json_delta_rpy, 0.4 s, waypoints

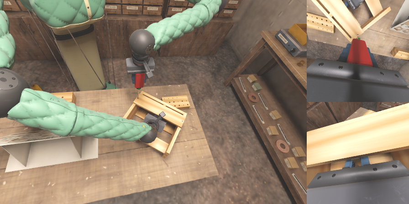R 726 150 93, -37 73 -58, 89 45 0, 16. L 592 84 315, 0 0 -100, -42 -91 0, 42. Base. Camera 950 -182 868, -35 39 -85, 58 80 13

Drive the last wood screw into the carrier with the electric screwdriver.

{"right": {"position": {"x": -0.1, "y": -0.1, "z": -0.5}, "rotation": {"roll": 0.1, "pitch": 0.2, "yaw": 0.2}, "grip": 0.00}, "left": {"position": {"x": -0.9, "y": 0.7, "z": -16.1}, "rotation": {"roll": -0.3, "pitch": -0.1, "yaw": -0.5}, "grip": 0.29}}
